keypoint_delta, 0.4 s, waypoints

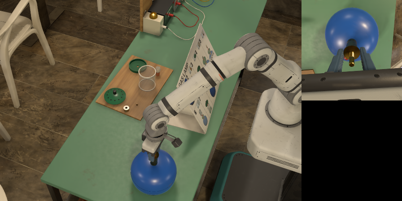R 30 1226 776, 0 100 0, -46 0 -89, 35. Base. Camera 1414, 1 76 64, 100 -1 0

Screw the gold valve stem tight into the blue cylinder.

R500500500519501457480500544 B500500500
